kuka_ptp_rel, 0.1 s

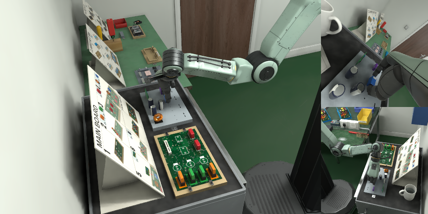R joints -11 25 87 -41 -109 72, 639 -22 26, -6 -3 -100, 22 -97 2, 18, tips 20 30 148, 20 82 150, 8 52 89, -14 48 79. Torso joints 778. Camera 639 934 710, 2 -79 -61, -100 3 -8

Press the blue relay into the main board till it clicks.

GRIP(17.0)
SET_index({index_x 0.0, index_y -0.7, index_z 0.9})
